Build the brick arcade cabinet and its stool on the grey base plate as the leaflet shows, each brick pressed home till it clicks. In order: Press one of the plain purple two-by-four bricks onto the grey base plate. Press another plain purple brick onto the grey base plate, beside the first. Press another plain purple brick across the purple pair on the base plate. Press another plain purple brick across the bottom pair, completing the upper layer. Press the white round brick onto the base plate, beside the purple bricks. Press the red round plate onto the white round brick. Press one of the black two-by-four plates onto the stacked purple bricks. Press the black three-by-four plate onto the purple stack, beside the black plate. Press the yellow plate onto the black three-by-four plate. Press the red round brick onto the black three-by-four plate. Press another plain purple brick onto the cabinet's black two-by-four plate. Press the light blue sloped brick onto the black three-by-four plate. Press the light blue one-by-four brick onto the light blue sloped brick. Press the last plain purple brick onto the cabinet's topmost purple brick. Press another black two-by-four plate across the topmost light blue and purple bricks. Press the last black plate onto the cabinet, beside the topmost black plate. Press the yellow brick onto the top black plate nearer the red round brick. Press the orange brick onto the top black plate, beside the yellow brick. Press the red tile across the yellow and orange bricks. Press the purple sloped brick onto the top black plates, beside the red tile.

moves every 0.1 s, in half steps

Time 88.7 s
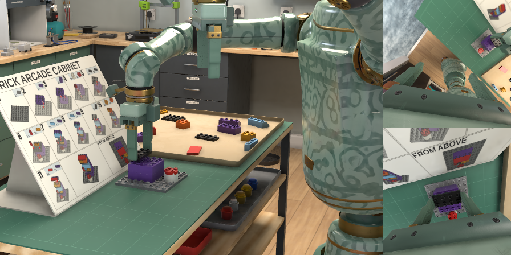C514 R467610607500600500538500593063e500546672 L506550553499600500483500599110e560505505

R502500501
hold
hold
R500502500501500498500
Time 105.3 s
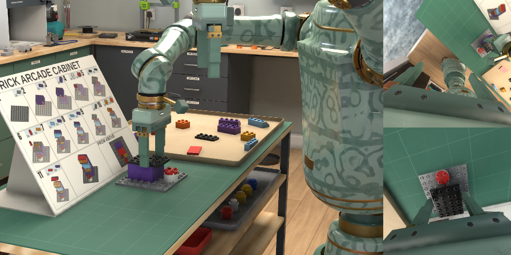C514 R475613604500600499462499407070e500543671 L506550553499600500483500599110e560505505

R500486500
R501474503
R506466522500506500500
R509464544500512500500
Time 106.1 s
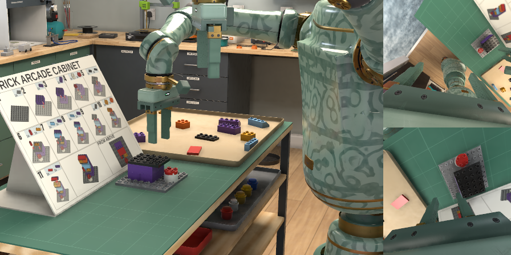C514 R478604624500600499444499417030e501536693 L506550553499600500483500599110e560505505

R517500607500534500484
R517502607501532498500
R514504607501532498500
R512504608501532498500
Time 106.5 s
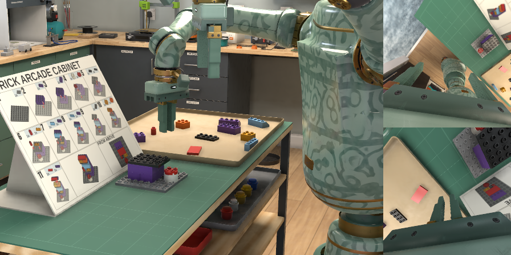C514 R481605647499600498426498433014e508537714 L506550553499600500483500599110e560505505

R512504608501534498500
R510504607501534498500
R507504608501532498500
R504504609503532499500
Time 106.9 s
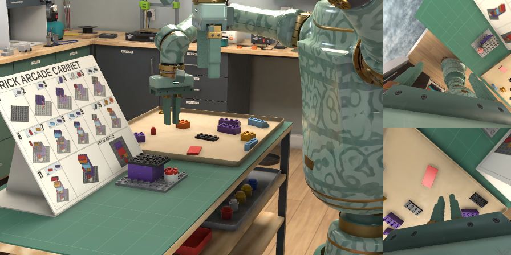C514 R483606670500600498412499453014e520538732 L506550553499600500483500599110e560505505

R503506608503532499500
R500506608501534498500
R497504609501534498500
R495504608503532499500
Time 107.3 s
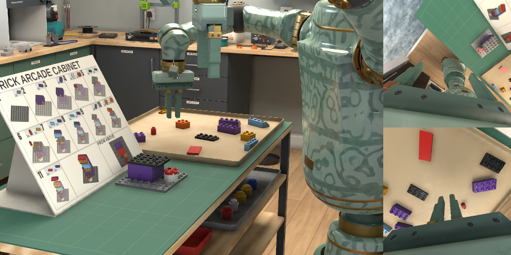C514 R483607693500600498403500476014e534541745 L506550553499600500483500599110e560505505

R492504606502532501500
R492504606502532501500
R492504606503532499500
R489504607503532499500
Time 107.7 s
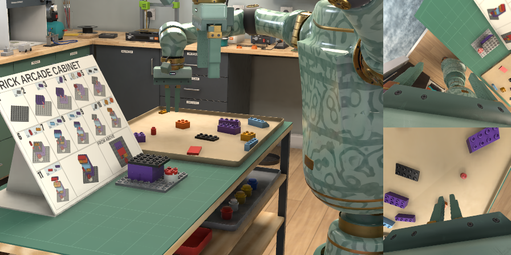C514 R482608716500600499400500499014e545543751 L506550553499600500483500599110e560505505

R485504607502532501500
R483504606502532501500
R483504606503532499500
R481504605503532499500
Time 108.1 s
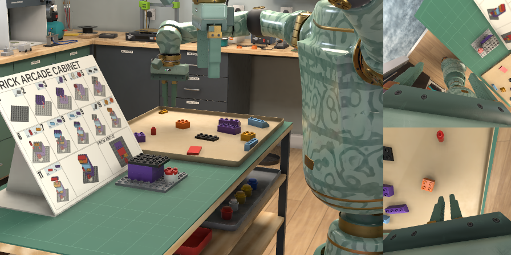C514 R478609739500600499403500523014e549544753 L506550553499600500483500599110e560505505

R480504604502532501500
R480502604502532501500
R479504596502530501500
R481508586502528501500
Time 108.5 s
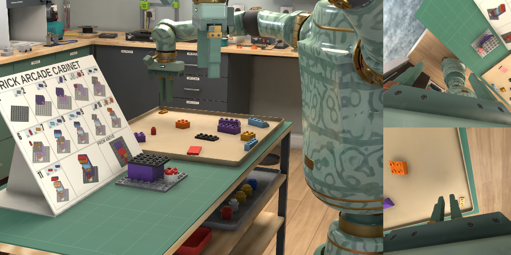C514 R475610760500600499411501545014e546545752 L506550553499600500483500599110e560505505

R483512569502522501500
R488514553503516502500
R492516534504510500500e477502487
R493514519e484498488
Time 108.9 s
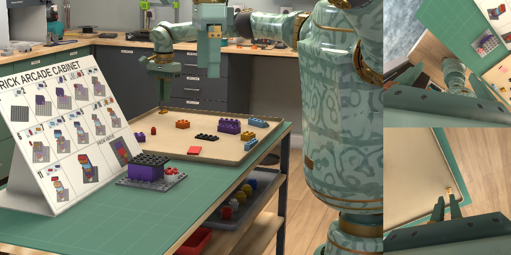C514 R472613772500600500417500556014e540546748 L506550553499600500483500599110e560505505

R496508507
hold
hold
hold
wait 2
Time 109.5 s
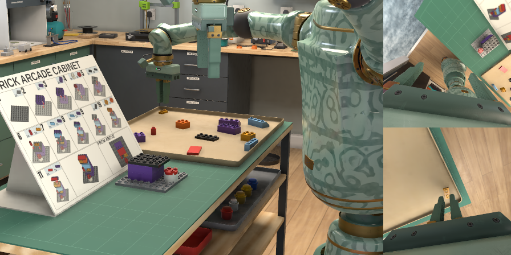C514 R472614773500600501417500556014e538546748 L506550553499600500483500599110e560505505

R499498502
hold
hold
hold
R503508499499500502500
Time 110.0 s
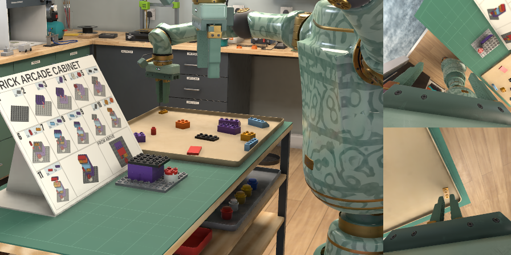C514 R471614773500600501418500557014e538546748 L506550553499600500483500599110e560505505

R503518499499502502500
R502524501
R500526500
R501524498
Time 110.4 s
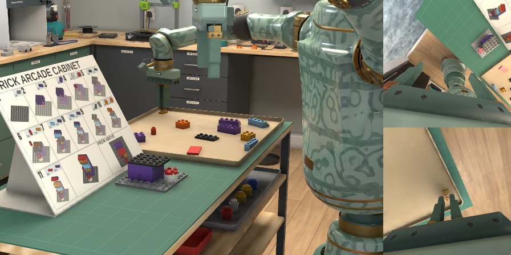C514 R472619773499600500418499557014e537547747 L506550553499600500483500599110e560505505

R500516500
R500508500
R500504500
hold
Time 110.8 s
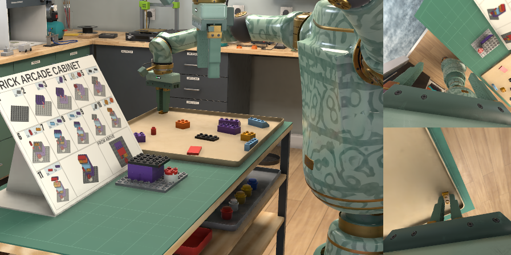C514 R471622773499600500418499557014e537548747 L506550553499600500483500599110e560505505

hold
R502502501500500500486
hold
hold
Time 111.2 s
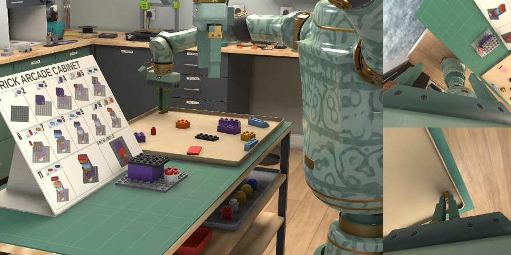C514 R472621773499600500418499557008e537548747 L506550552499600500483500599110e560505505

hold
R500504500
R500496500
R500484500
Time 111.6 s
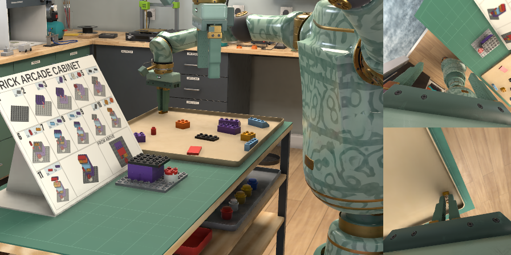C514 R472621773499600500418499557009e537548747 L506550553499600500483500599110e560505505

R502464501
R503452499
R503466499
R502488501
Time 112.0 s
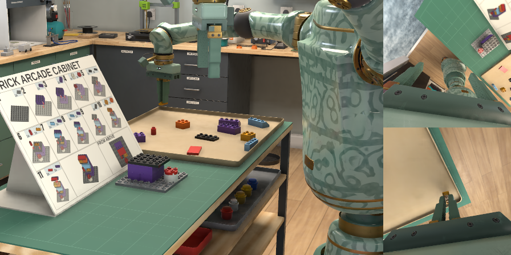C514 R472614773499600500418499557009e539546748 L506550553499600500483500599110e560505505

hold
hold
R503490490
R506480478
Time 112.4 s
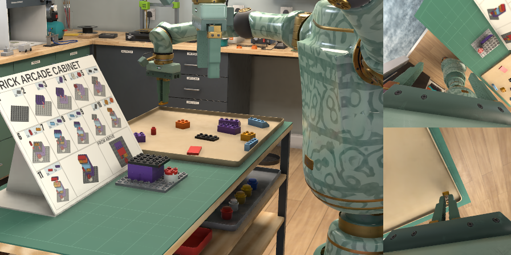C514 R472613773499600500418499557009e539545749 L506550553499600500483500599110e560505505

R509478457500498500500
R514482436
R519486414499496502500
R524490398
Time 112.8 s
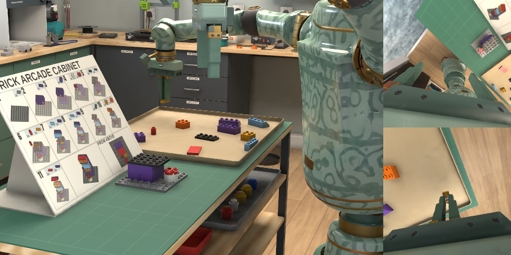C514 R474609760498600501417498556009e547544752 L506550553499600500483500599110e560505505

R525492392498496499500
R523494391498494499500
R523496391
R523494388498496499500
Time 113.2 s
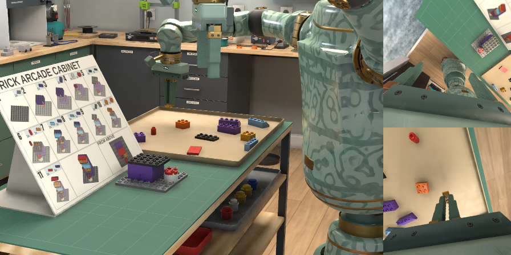C514 R479608737498600501415498553009e550545753 L506550553499600500483500599110e560505505

R521494387498496499500
R518494388497496501500
R517496390497496501500e467490485
R517496390500494500500e455486479
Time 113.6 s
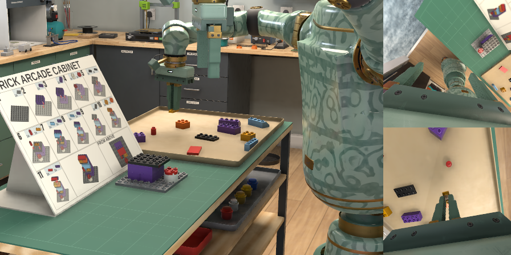C514 R483607714497600501414497551009e546544751 L506550553499600500483500599110e560505505

R515494386e448484475
R514494388500496500500
R511494389498496499500
R508494389498496499500
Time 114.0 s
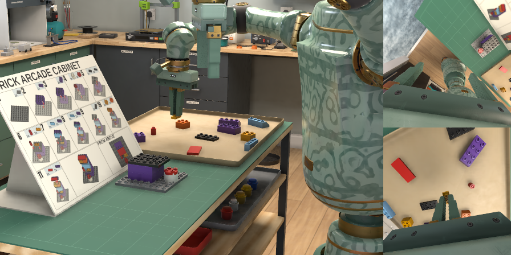C514 R485605690497600502412497548009e533541744 L506550553499600500483500599110e560506505

R507496388499494502500
R502494388
R502494388500496500500
R499494389498496499500
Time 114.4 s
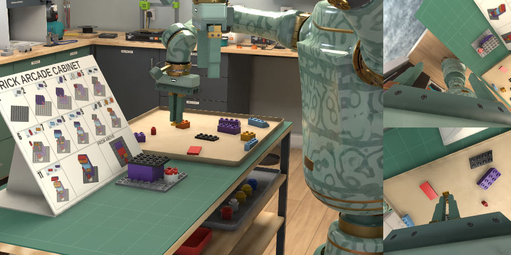C514 R486604666497600502411496545009e518539730 L506550553499600500483500599110e560505505

R498496388497496501500
R496494387499496502500
R495494389499494502500
R493496388499494502500
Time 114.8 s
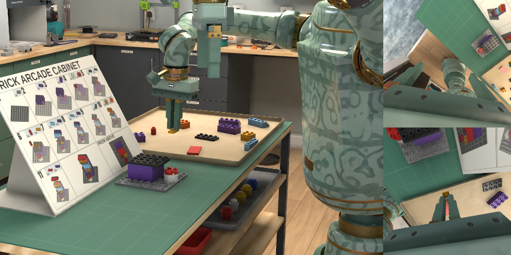C514 R485603642496600502409496542009e506539711 L506550553499600500483500599110e560505505

R490496388499496502500
R488496389499496502500
R490500397499496502500
R490502409499496502500
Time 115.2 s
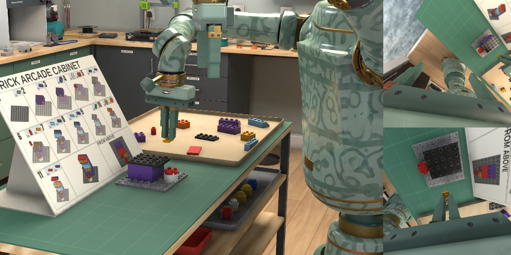C514 R483603619496600502408495539009e500539689 L506550552499600500483500599110e560505505

R492506426
R493512443499498502500
R496516463
R498514480
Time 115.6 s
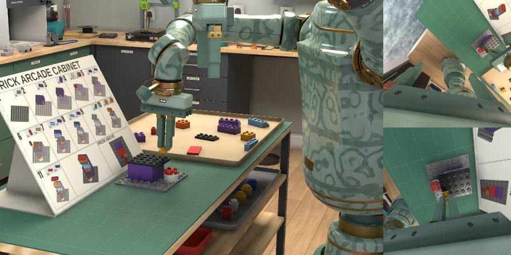C514 R482605607495600502408495538009e499541676 L506550552499600500483500599110e560506505

R498508492
hold
hold
hold
R502504501498500499500
